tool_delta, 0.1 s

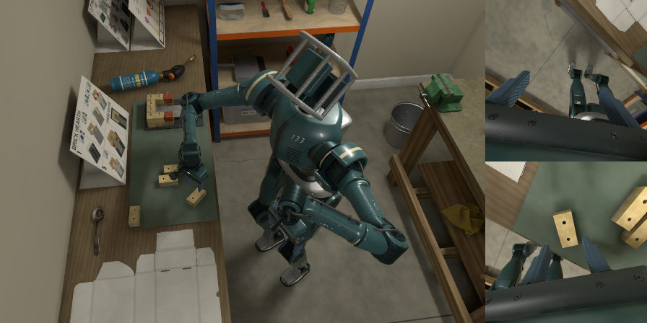R -163 1355 885, -1 100 -1, -80 0 60, 50. L 146 1101 541, 0 100 0, -56 0 83, 110. Base. Camera 1478, 2 80 59, 100 -2 0

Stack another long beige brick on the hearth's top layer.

R499501503500500500500 L500500500 B500500500
